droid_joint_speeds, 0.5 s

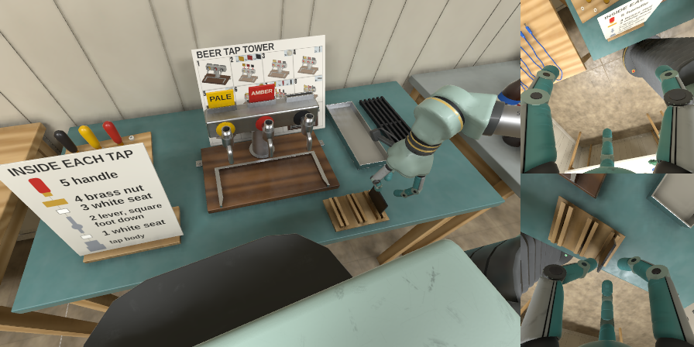R joints 98 91 -118 123 -127 87 -73, 301 -458 114, 0 0 -100, -14 -99 0, 36, tips 0 -26 146, 23 13 147, -23 13 147. L joints -13 133 40 91 -96 135 -112, 364 366 562, 0 0 -100, 0 -100 0, 142, tips 0 82 147, 71 -41 147, -71 -41 147. Torso joints 385. Base. Head -21 54. Camera 92 -26 650, 55 -21 -81, -35 -94 0

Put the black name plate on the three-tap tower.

[-0.22, -0.12, -0.10, -0.11, -0.02, -0.37, 0.21, 0.82, 0.000, 0.013, 0.000, -0.011, -0.005, 0.000, 0.013, -0.007, 0.000, 0.00, 0.00, 0.00, 0.00, 0.00, 0.00, 0.00, 0.00, 0.000, 0.000, 0.000, 0.000, 0.000, 0.000, 0.000, 0.000, 0.000, 0.000, 0.000, 0.000, 0.000, 0.00, 0.00]
